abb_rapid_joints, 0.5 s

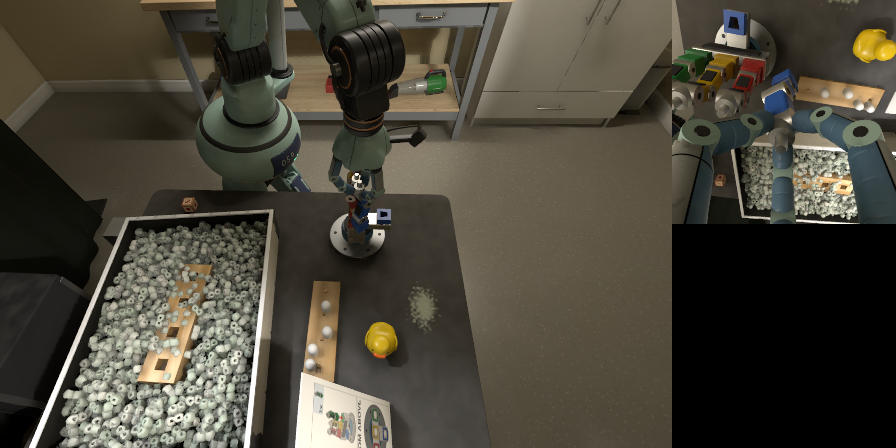R joints 28 19 88 4 69 55, 441 -227 331, -4 3 -100, 9 -100 -3, 18, tips 0 -18 146, 15 8 145, -15 8 146. Torso joints 273. Base. Camera 640 -603 802, -34 49 -81, 86 51 -5
MoveAbsJ [27.8,19.0,87.7,4.4,68.8,55.2], vmax, fine, tool0;
g_MoveTo 18.3;
Set_thumb [0.0,-17.6,145.6];
Set_index [14.9,7.6,145.4];
Set_middle [-15.5,7.6,145.5];
Set_torso [272.9];
Set_base [0.0,0.0,0.0];

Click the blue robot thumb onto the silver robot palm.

MoveAbsJ [19.7,19.0,89.0,4.4,67.1,84.3], vmax, fine, tool0;
g_MoveTo 3.4;
Set_thumb [-1.0,-8.5,141.6];
Set_index [8.6,1.0,141.5];
Set_middle [-6.3,0.4,140.4];
